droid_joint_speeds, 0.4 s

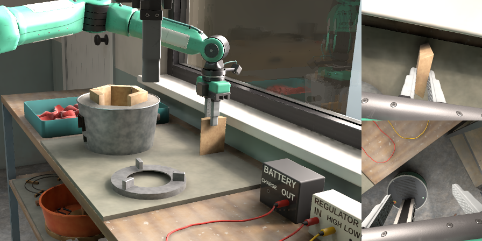R joints -22 136 38 107 -48 84 -141, 497 -294 399, 0 0 -100, 0 -100 0, 110. L joints 101 50 -114 74 101 -77 46, 685 435 113, 0 1 -100, 42 -91 -1, 20. Torso joints 622. Base. Camera 488 -933 507, 8 96 -28, 100 -7 3

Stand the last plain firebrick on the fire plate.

[0.00, 0.00, 0.00, 0.00, 0.00, 0.00, 0.00, 0.00, 0.04, 0.02, 0.02, 0.03, 0.00, -0.05, 0.01, 1.00, 0.000, 0.000, 0.000, 0.000]
